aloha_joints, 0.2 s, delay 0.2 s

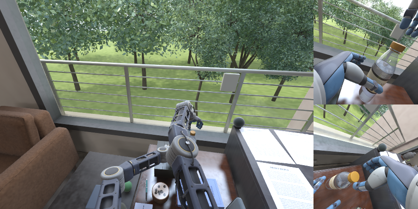R joints -26 82 -75 35 44 64 54, 934 -97 296, 0 0 -100, 59 -81 0, 52, tips 13 7 105, 18 72 105, 3 72 105, -10 73 102. L joints 31 115 86 73 -3 -17 -28, 912 -46 165, 36 -87 -34, -92 -39 0, 81, tips 13 10 103, 18 -89 104, 3 -89 105, -11 -90 102. Torso joints 466. Camera 152 16 921, 85 15 -51, 17 -99 0
[0.549, 2.001, 1.496, 1.277, -0.048, -0.292, -0.496, 1.00, 0.013, 0.010, 0.103, 0.018, -0.089, 0.104, 0.003, -0.089, 0.105, -0.011, -0.090, 0.102, -0.447, 1.432, -1.300, 0.605, 0.765, 1.111, 0.939, 0.65, 0.013, 0.007, 0.105, 0.018, 0.072, 0.105, 0.003, 0.072, 0.105, -0.010, 0.073, 0.102, 0.466]

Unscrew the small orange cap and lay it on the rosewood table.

[0.352, 2.020, 1.545, 1.051, -0.192, -0.251, -0.343, 1.00, 0.013, 0.010, 0.103, 0.018, -0.089, 0.104, 0.003, -0.089, 0.105, -0.011, -0.090, 0.102, -0.446, 1.478, -1.290, 0.608, 0.771, 1.070, 0.961, 0.65, 0.013, 0.007, 0.105, 0.018, 0.072, 0.105, 0.003, 0.072, 0.105, -0.011, 0.072, 0.102, 0.467]
